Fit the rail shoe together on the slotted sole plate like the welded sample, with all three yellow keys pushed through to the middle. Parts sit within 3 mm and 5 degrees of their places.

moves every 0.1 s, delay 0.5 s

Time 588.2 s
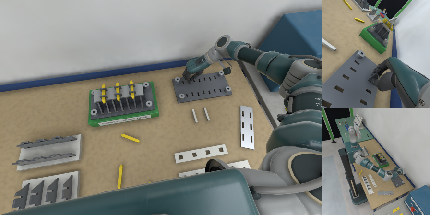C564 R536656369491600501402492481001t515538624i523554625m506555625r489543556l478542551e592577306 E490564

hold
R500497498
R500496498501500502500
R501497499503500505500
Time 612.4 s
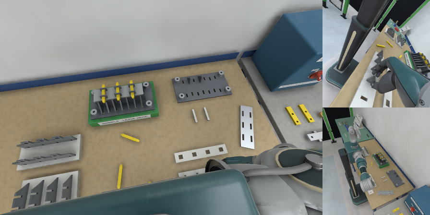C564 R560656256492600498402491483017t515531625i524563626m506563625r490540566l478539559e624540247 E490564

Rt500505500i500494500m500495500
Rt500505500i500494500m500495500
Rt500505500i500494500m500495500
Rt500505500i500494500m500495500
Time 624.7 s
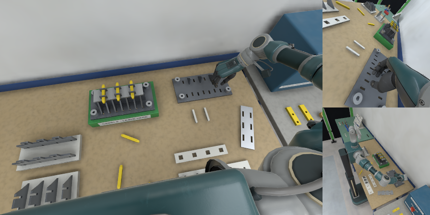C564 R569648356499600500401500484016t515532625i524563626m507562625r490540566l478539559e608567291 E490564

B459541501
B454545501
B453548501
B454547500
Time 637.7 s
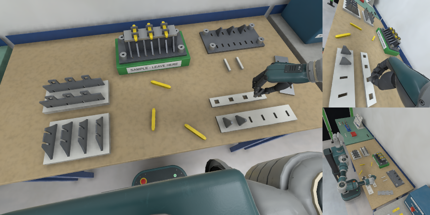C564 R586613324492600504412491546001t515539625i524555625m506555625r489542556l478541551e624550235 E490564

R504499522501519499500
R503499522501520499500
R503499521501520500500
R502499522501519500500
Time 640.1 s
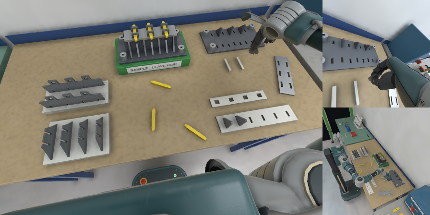C564 R598613381506600505558492581001t515539625i524554625m507555625r490543556l478541551e615554283 E490564

R504500522500519500500
R503500522500519500500
R503500521500519499500
R503501520500519499500
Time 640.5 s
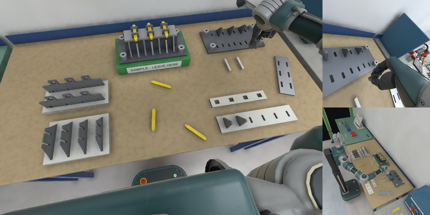C564 R600613390507600503578493562001t515539625i524554625m507555625r490543556l478541551e607556295 E490564

R503503516500517499500
R502504513500513500500t503518493m499492496
R502506508500509500500
R501506505500506499500
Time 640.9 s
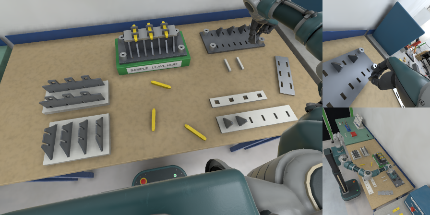C564 R602613400508600501592493539001t515539625i524554625m507555625r490543556l478541551e596558308 E490564

R500504501500503499500
hold
hold
hold
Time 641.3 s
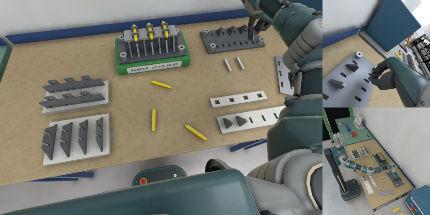C564 R603615406507600499598493520001t515539625i524554625m507555625r490543556l478541551e583560317 E490564

hold
hold
R499498497
hold
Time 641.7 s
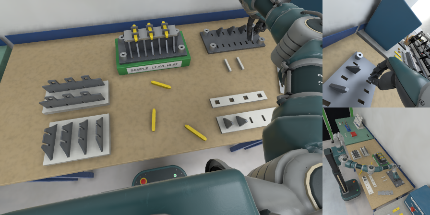C564 R604616407508600499598493518001t515539625i524554625m507555625r490543556l478541551e580560318 E490564

R499498497
hold
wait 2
R499499497502500501500
R499501496507501502500
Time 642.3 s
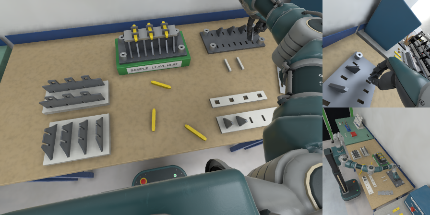C564 R604616406508600499598492518001t515539625i524554625m507555625r490543556l478541551e580560318 E490564

R500503495511502503500
R500504495512502504500e521500485
R499504496509501504500
R498504498505500502500
R499504498
R501502498
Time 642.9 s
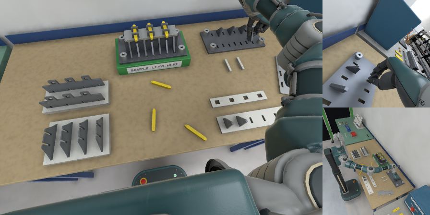C564 R604617406506600507598493516001t515539625i524554625m507555625r490543556l478541551e586561315 E490564

R501500497498500500500
R500500498496500499500
R498501500492500498500
R498503503488500498500
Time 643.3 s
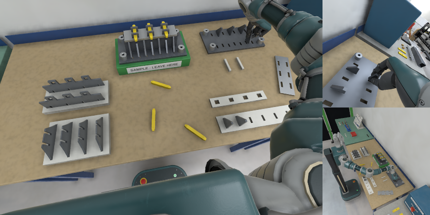C564 R603619406502599515599495515001t515539625i524554625m507555625r490543556l478541551e590561312 E490564

R497504504486500498500
R498504502490500498500
R498504499
R500504497499500499500
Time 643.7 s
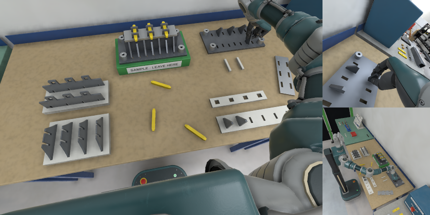C564 R604620406503599511599495515001t515539625i524555625m507555625r490543556l478541551e589561313 E490564

R499503497
hold
R499499498
hold
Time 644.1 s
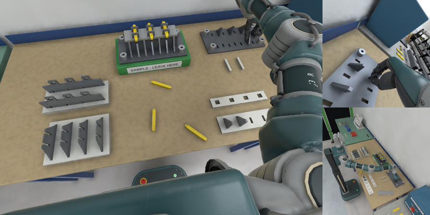C564 R604622407506600496599495516001t515539625i524555625m507555625r490543556l478541551e575563320 E490564

hold
hold
hold
hold
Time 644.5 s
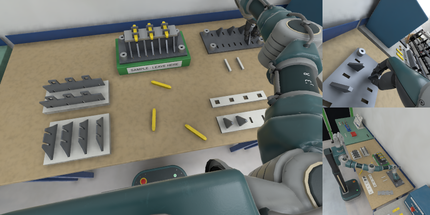C564 R604622407506600495599495516001t515539625i524554625m507555625r490543556l478541551e574563321 E490564

Rt501510497i498495499m499496498
R499500497t500501500i500499500m500499500
Rt500499500i500501500m500501500
Rt500499500i500502500m500501500
Rt500498499i500502499m500502499
Rt500498500i500503500m500503500
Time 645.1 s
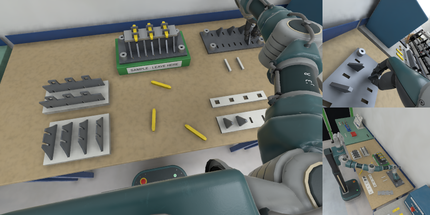C564 R604622407506600495599495516001t515539625i524555625m507555625r490543556l478541551e574563321 E490564

Rt500493499i500506500m500506500r500499502l500499502
Rt500495499i500505500m500504500r500500504l501498505
Rt500497500r500499503l500499504
Rr500498506
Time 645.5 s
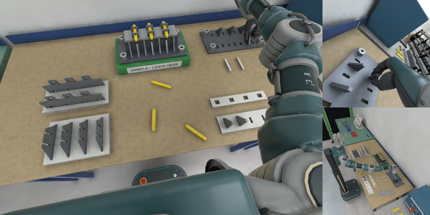C564 R604622407506600495599495516005t515536625i524557625m507557625r490543556l478541551e574563321 E490564

R499495498l500500502
R499489498r500500503
R499482498r500500502l501500502
R498476497501499500500r500500502l501500502
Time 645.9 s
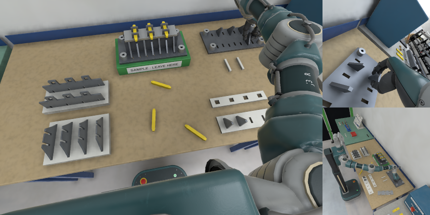C564 R604622407506600495599495516016t515531624i524562625m507562625r490542560l478540555e574563321 E490564

R497474494501496500500
R496478487500491500500
R495484482500486500500r500500501l500500501
R493490477501482500500
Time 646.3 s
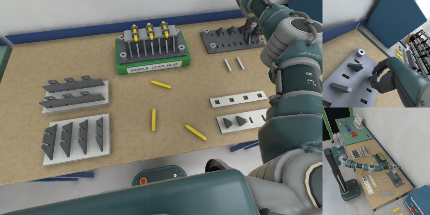C564 R604619407506600495599495516016t515531625i524562625m507562625r490541564l478540557e575561321 E490564

R492494476501481500500m499501500
R491498475500480500500l501499501
R491498476500480500500
R492499475500480501500e527495470
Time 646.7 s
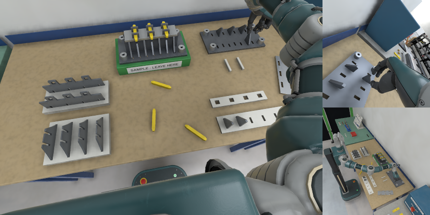C564 R602611403507600497596494527016t515531625i524562625m507562625r490540566l479540559e588557314 E490564

R492498475500480501500e525494469
R492498475500480500500e522496470
R492499475501480500500e520498470
R492499475501481501500e519495469
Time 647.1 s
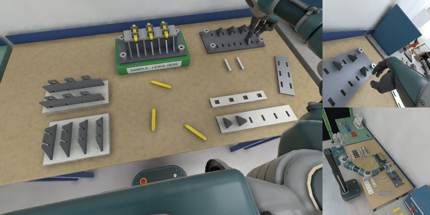C564 R599610394508600499585494552016t515531625i524562625m506563625r490540566l479539560e602556302 E490564

R492498475500481501500
R492498475500480500500
R492498475500480500500
R492498475501480500500
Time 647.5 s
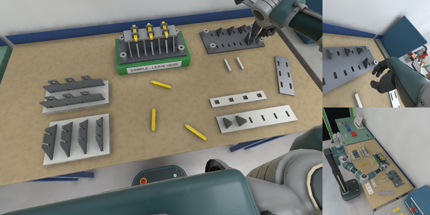C564 R596610384508600502567493574016t515531625i524562625m506563625r490540566l479539560e612555289 E490564

R493498476501480501500t500499499i499501500
R493499476500480501500
R493499476500481500500t500499500
R492499475500481500500
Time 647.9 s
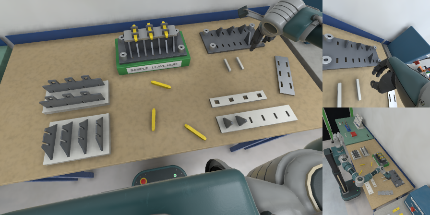C564 R593610374507600504545494589016t515531625i524562625m506563625r490540566l479539560e618552277 E490564

R492499475500480500500
R493499475500480501500
R493499475500480501500
R493499475500481501500
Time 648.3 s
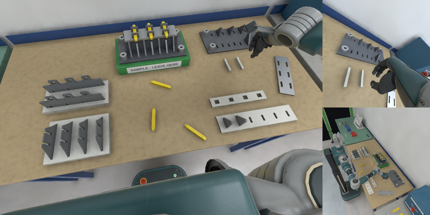C564 R590610365505600506519493598018t515530624i523563625m506563625r490540566l479539560e622551265 E490564

R492499476500481500500m500501500
R492500476500480500500
R492500476500480500500
R493500476500480500500e500500482
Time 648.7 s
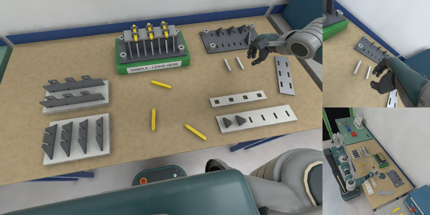C564 R588610355502600507491493599018t515530624i523563625m506563625r490540566l479539560e624548254 E490564

R493500476500480500500
R492499476500480501500
R492499476500481500500
R492500476499480500500
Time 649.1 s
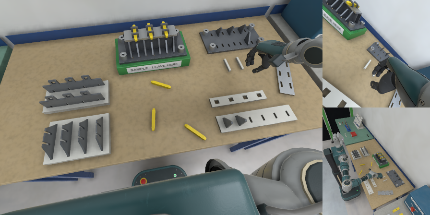C564 R585610346500600508464493593018t515530625i523563625m506564625r490540566l479539560e624546246 E490564

R492500476499480500500
R493500476499480500500
R492499476500480500500
R492500476500480501500
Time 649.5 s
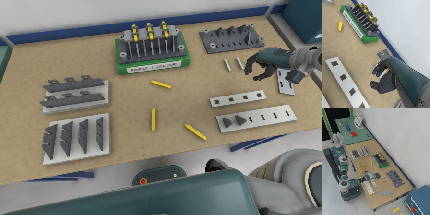C564 R582610336497600508440492580018t515530625i523563625m506564625r490540566l479539560e624546239 E490564

R492500477499480501500i500501500
R492500477499480500500
R491500477499480500500
R491500476499481500500
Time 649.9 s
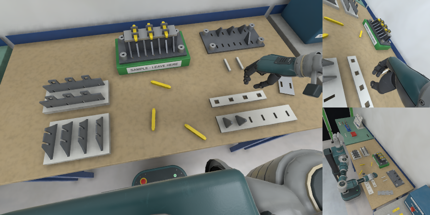C564 R579610327495600506420492560018t515530625i523563625m506564625r490540566l479539560e624547235 E490564

R492500476499480500500
R492500476499480500500
R492500477499480500500t500499500m500501500
R492501477499481500500e500503501
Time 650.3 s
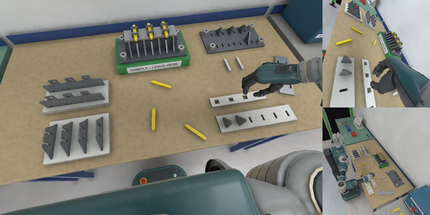C564 R576610318493600505408492538019t515530625i523564625m506564625r490540566l479539560e624547233 E490564

R492502479499483500500e500503502
R493503482499485500500e501502500
R494505486499488500500
R496507490500492500500
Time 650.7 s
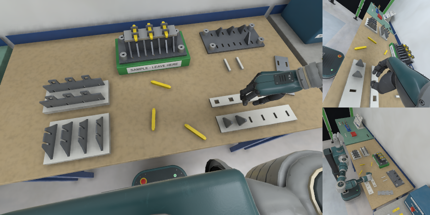C564 R573610308492600502401492508019t515530625i523564625m506564625r490540566l479539560e623548232 E490564

R497507494500495500500
hold
hold
hold
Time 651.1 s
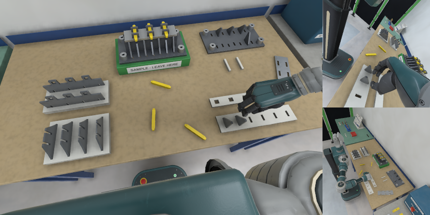C564 R571612300491600499401491487020t515529625i523564625m506565625r490540566l479539560e624549233 E490564

hold
hold
R499500500
R499500501
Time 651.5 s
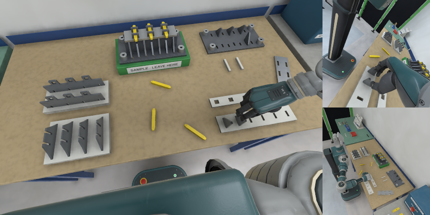C564 R570613299491600499402491482020t515529625i523564625m506565625r490540566l479539560e624549233 E490564

hold
R499500500
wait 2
R499505499
R499512499499500500500t500501500i500499500m500498500
R499519499t501505499m500499500r500500499l500500499
R499522499t500502500
R499520499t500503499
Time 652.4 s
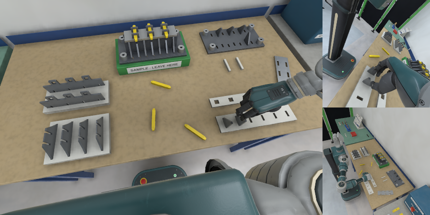C564 R570614299491600499402491482020t515529625i523564625m506565625r490540566l479539560e624549234 E490564

R499515499t501507498i500497499m500497499r500500498l500501499
R499508500t500501500i501500500m501500500r500500501l500500501
Rt500505499i500498500m500498500r500500499l500500499
Rt501509497i499496499m500496498r500500497l501500497
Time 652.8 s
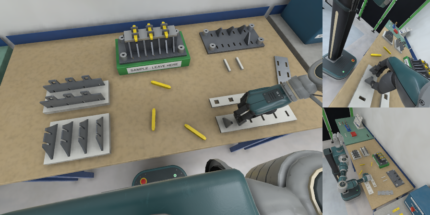C564 R570620299491600498402491483016t515532624i523563625m506563625r490540566l479539559e624548236 E490564

Rt500499501i500499501m500499501r500500501l501500501
Rt499499502i500497501m500497501r500500502
Rt499495502i500502501m500502501
Rt500506498i500496498m500496498r500500499l500500499
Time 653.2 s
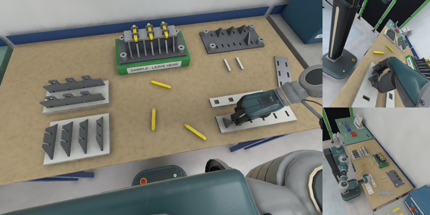C564 R570624299491600498402491483012t515535623i524562625m506562625r490540566l478539559e624548238 E490564

R499500499t501514495i499493497m500493497r500500497l500500497
Rt502515495i499492498m500492498l501500497
Rr500500497l501500497
Rm499494498r500500497
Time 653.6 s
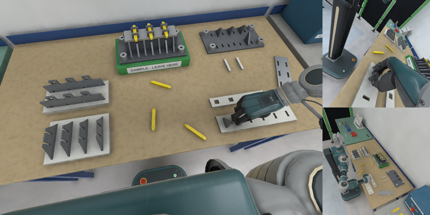C564 R570624299491600498402491483008t515537624i523560626m506560625r490540566l479539560e624548238 E490564

Ri499494498l500500498
Rr500500497l500500498
Rl500501498
hold
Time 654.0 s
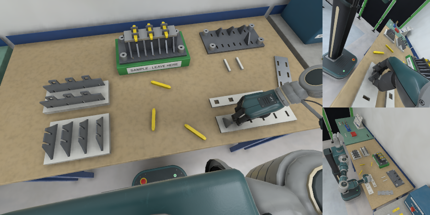C564 R570624299491600498402491483002t515540623i523557625m507557625r490540563l479539557e624548238 E490564

Rr500501497l500501498
hold
R499498500
R499494500
R498490500r499501499l500501499
R498487499
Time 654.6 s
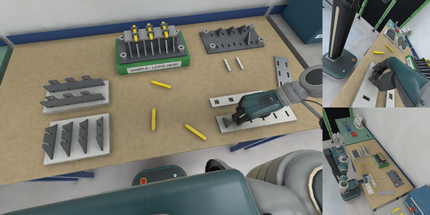C564 R570624299491600498402491483002t515540623i523557625m506557625r490540559l479540553e624548238 E490564

R497486499
R497488499t501512496i499494498r500502499l500501500
R497492500
R498496500
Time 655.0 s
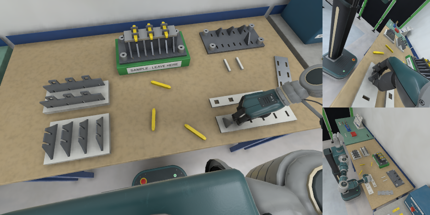C564 R570624299491600498402491483002t515540623i523557625m506557624r490541557l479540552e624548237 E490564

hold
hold
hold
R500495501500502500500
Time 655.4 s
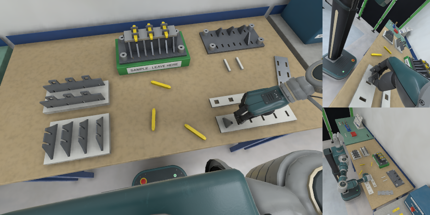C564 R570618299491600498402491482002t515540623i523557625m506557624r490542556l478542551e624548236 E490564

R500490504500504500500
R501488508500507500500
R501491512500511500500
R503494517501515500500e500505496
R504496520501518500500e499505497
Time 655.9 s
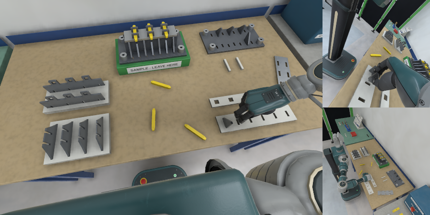C564 R569618299491600498402491483002t515540623i523557625m506557625r490543556l478542551e624548236 E490564

R504498522501519500500
R503499522500519501500
R503499522501520501500
R504499522501520500500
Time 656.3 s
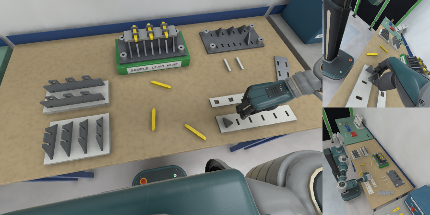C564 R570614303491600499401491495002t515540623i523557625m506557625r490543556l478542551e624549234 E490564

R504499522501520500500
R503499522501519500500
R503500522501520500500
R503499522501520500500
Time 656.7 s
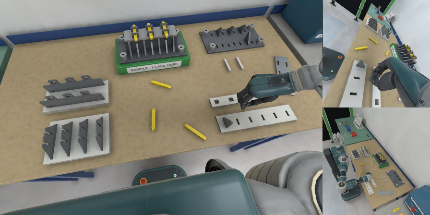C564 R572613312490600501403490521002t515540623i523557625m506557625r490543556l478542551e624549234 E490564

R503499522501520501500
R503499522501519500500
R503499522501519500500
R502499522501519500500
